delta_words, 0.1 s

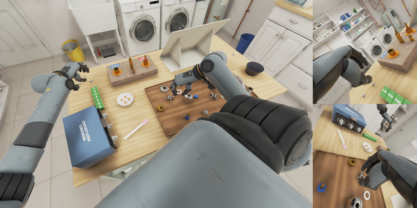R 118 503 399, 0 100 2, -99 0 15, 22, tips 17 28 123, 25 66 125, 6 66 124, -13 40 67. L -389 486 510, 4 88 46, -8 47 -88, 32, tips 17 -23 124, 26 -71 125, 6 -71 124, -15 -71 121. Base. Head -40 57. Camera 634, 0 83 55, 100 0 0

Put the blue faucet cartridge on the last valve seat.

R right 16 down 3 near 25 tipnear 1 ccw 9 close 1t500499500i500501500m500500500r500500500 L right 0 open 1t500500500i500500500m500501500r500500500 B500500500
